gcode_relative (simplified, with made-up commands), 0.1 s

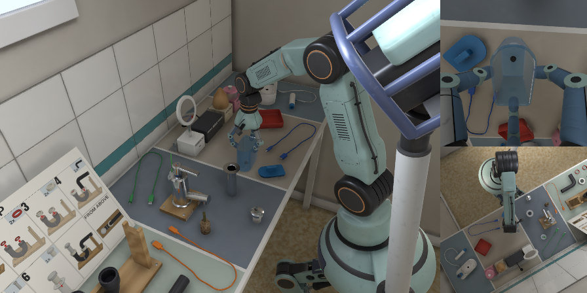R 311 -257 83, 1 1 -100, 72 -70 0, 62, tips 0 -40 143, 33 19 142, -33 19 142. Base. Camera 198 724 855, 17 -77 -62, -98 -19 -3

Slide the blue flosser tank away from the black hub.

G91 G1 X0.0 Y0.0 Z0.0 A0.0 B0.0 C0.0 S60.8
M100 (thumb) 0.0 -3.0 2.0
M100 (index) 3.6 2.0 2.0
M100 (middle) -3.1 2.0 2.0
